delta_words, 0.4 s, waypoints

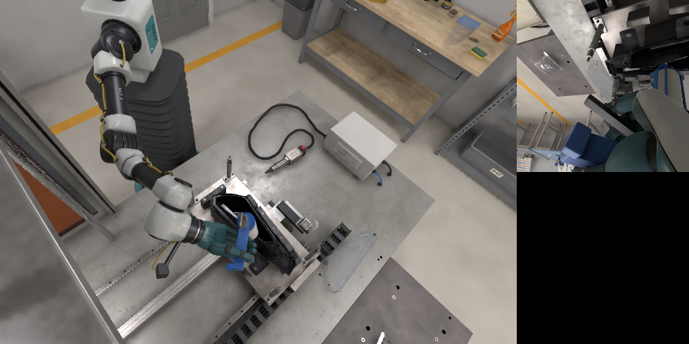R 57 699 172, 97 -8 -23, 11 98 15, 51, tips 25 16 126, 26 98 127, 3 68 127, -11 70 124, -23 81 110. Base. Camera 1182, 10 86 50, 99 -11 0

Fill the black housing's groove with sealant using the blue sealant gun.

R right 35 up 19 away 81 tipnear 7 ccw 17 tipright 1 close 15t500520497i500497501m501494498r500490498l502499499 B500500500
